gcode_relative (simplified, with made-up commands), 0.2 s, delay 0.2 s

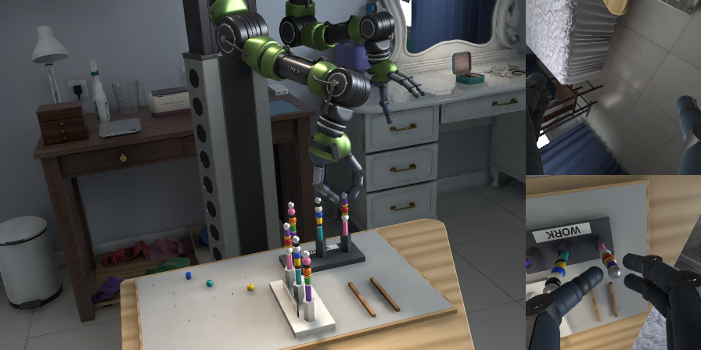R 626 -191 170, 10 21 -97, 40 89 23, 20, tips 0 -19 145, 12 18 146, -12 18 146. L 438 224 246, 66 0 -76, -75 6 -65, 126, tips 0 75 145, 12 -74 147, -12 -74 147. Base. Camera 1452 -957 670, -77 52 -37, 59 81 -9

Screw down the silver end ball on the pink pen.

T1 G91 G1 X1.3 Y0.6 Z0.2 A-3.0 B-0.6 C23.3 S20.0
